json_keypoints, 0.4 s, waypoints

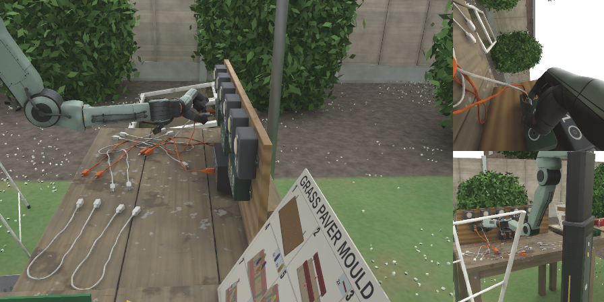R 790 -165 137, 84 -14 -53, 44 76 49, 2, tips 21 41 129, 24 70 132, 8 55 75, -14 53 67. Base. Camera -85 -1376 613, 58 72 -38, 79 -62 3
{"arm": {"points": [689.5, -147.8, 201.3, 784.9, -173.0, 132.2, 794.5, -156.4, 142.8], "thumb": [21.0, 41.4, 128.7], "index": [24.0, 69.9, 131.7], "middle": [8.0, 54.8, 74.6], "ring": [-13.5, 52.6, 66.6]}, "base": [0.0, 0.0, 0.000]}

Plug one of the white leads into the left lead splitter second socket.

{"arm": {"points": [701.3, -153.8, 202.1, 795.9, -179.6, 132.2, 805.0, -164.7, 141.9], "thumb": [23.2, 53.8, 122.8], "index": [26.5, 56.0, 123.8], "middle": [8.4, 54.7, 74.6], "ring": [-14.0, 52.4, 66.5]}}
